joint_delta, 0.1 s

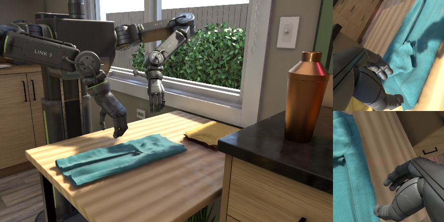R joints 98 50 -110 108 84 -54 30, 495 -158 143, -27 -7 -96, 82 51 -27, 36, tips 13 15 105, 18 63 106, 3 64 106, -11 64 102, -23 66 92. L joints 115 52 -139 141 34 -42 75, 378 123 128, 0 0 -100, -78 63 0, 36, tips 13 -15 104, 18 -64 105, 3 -64 105, -11 -64 102, -23 -65 91. Torso joints 702. Base. Camera 1117 -579 421, -66 70 -28, 72 69 2

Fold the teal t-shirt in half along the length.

R496461518497507526460501t500500500i500500500m500500500r500500500l500500500 L547532456473584601331501t500500500i500500500m500500500r500500500l500500500 B500500500
